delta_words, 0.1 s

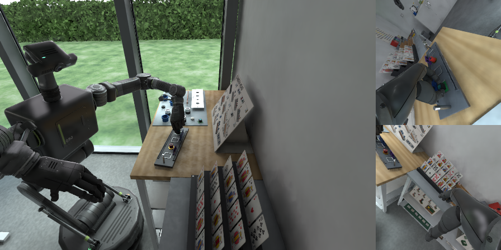R -298 422 323, 1 100 0, 99 -1 16, 96, tips 15 -12 123, 21 106 124, 4 106 125, -13 107 122, -28 104 102. L -69 620 886, 19 98 -8, 21 4 98, 4, tips 16 -34 124, 19 -60 125, 6 -45 63, -10 -43 56, -22 -42 51. Base. Camera 654, -1 55 83, 100 3 0

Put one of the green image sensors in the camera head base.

R right 0 L left 1 down 5 tipaway 0 close 4t503474489i502527488m500500500r500500500l500500500 B500500500
